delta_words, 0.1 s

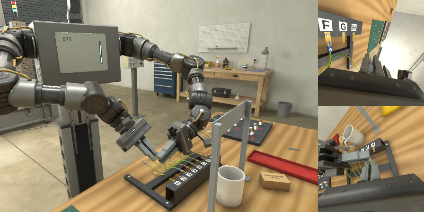R -18 337 587, 68 70 -22, -63 42 -65, 5. L 9 334 572, -67 43 -61, -30 -90 -31, 12. Camera 457, 0 27 96, 100 0 0

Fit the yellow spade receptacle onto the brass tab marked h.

R right 0 close 5 L right 0 tipaway 0 open 4
